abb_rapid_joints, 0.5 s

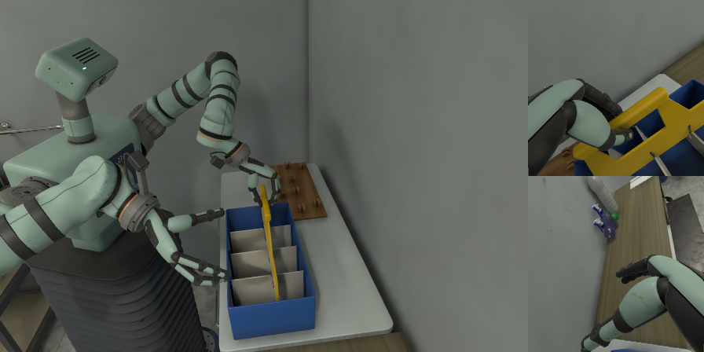R joints 77 91 -44 126 -147 90 -35, 535 -284 366, 83 49 -28, 32 -81 -49, 81, tips 13 -10 103, 18 89 104, 3 90 105. L joints 125 42 -98 104 -126 83 -85, 518 -2 243, 9 -24 -97, -93 -37 0, 9, tips 12 -27 104, 17 -49 105, 3 -49 105. Torso joints 252. Base. Camera 736 -641 715, -28 82 -51, 96 28 -7
T_ROB_R: MoveAbsJ [77.4,90.7,-43.6,125.7,-147.2,89.7,-35.0], vmax, fine, tool0;
T_ROB_R: g_MoveTo 80.6;
T_ROB_R: Set_thumb [12.6,-10.4,103.3];
T_ROB_R: Set_index [17.8,89.0,104.3];
T_ROB_R: Set_middle [3.4,89.7,105.3];
T_ROB_L: MoveAbsJ [125.2,42.3,-98.4,103.7,-125.8,82.6,-85.1], vmax, fine, tool0;
T_ROB_L: g_MoveTo 9.3;
T_ROB_L: Set_thumb [12.2,-26.8,104.4];
T_ROB_L: Set_index [17.4,-48.8,105.2];
T_ROB_L: Set_middle [3.3,-48.7,105.2];
Set_torso [252.0];
Set_base [0.0,0.0,0.0];

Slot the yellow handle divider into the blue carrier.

T_ROB_R: Set_thumb [12.6,-10.3,103.3];
T_ROB_R: Set_middle [3.4,89.6,105.3];
T_ROB_L: MoveAbsJ [119.6,39.4,-101.4,105.7,-133.3,79.9,-76.9], vmax, fine, tool0;
T_ROB_L: g_MoveTo 0.0;
T_ROB_L: Set_thumb [13.5,-39.9,100.3];
T_ROB_L: Set_index [16.8,-41.1,102.0];
T_ROB_L: Set_middle [3.8,-43.2,103.4];
